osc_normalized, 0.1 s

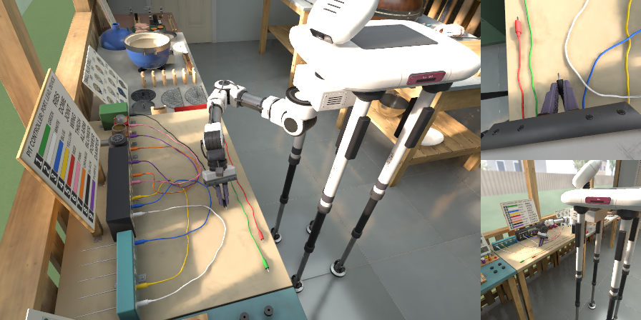R 573 159 34, -4 50 -87, 100 9 0, 11. Base. Camera 766 849 882, -25 -70 -67, -96 29 5

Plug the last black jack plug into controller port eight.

[0.028, -0.018, 0.085, -0.003, -0.002, -0.046, 1.00, 0.000, 0.000, 0.000]
